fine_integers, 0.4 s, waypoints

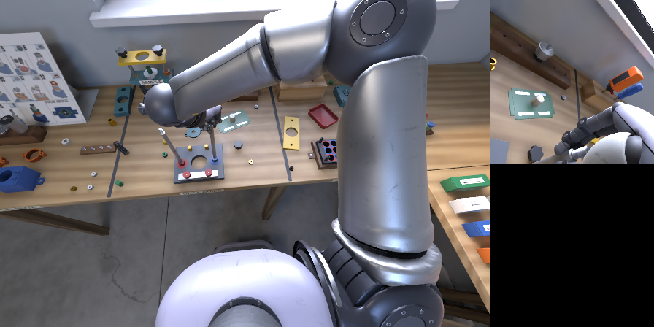R 450 57 193, 0 -1 -100, 82 -57 0, 3, tips 9 31 104, 19 45 104, 7 50 105, -8 36 47. Base. Head -6 63. Camera 114 -6 616, 45 -5 -89, -10 -99 0
44973,5701,19281,27791,14555,-59,312,888,3139,10363,1890,4452,10407,687,4970,10470,-826,3596,4674,0,0,0,-1004,10984

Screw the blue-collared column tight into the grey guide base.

44480,6407,19203,27794,14548,-57,0,1806,4639,9869,1813,4327,10356,459,3845,9917,-825,3599,4666,16,4,-1,-988,10956
